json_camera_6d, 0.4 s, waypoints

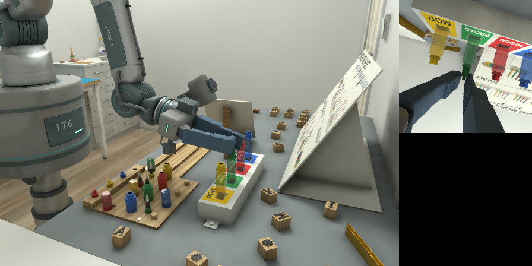R 72 18 576, 88 38 -29, 43 -34 84, 11. Base. Camera 336, -2 -94 -34
{"arm": {"position": [0.072, 0.018, 0.576], "rotation": [-0.216, 0.861, 0.460, 0.426, -0.341, 0.838], "gripper": 0.011}, "base": [0.000, 0.000, 0.000]}

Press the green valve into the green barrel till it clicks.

{"arm": {"position": [0.073, 0.019, 0.577], "rotation": [-0.224, 0.857, 0.465, 0.427, -0.343, 0.837], "gripper": 0.007}, "base": [0.000, 0.000, 0.000]}
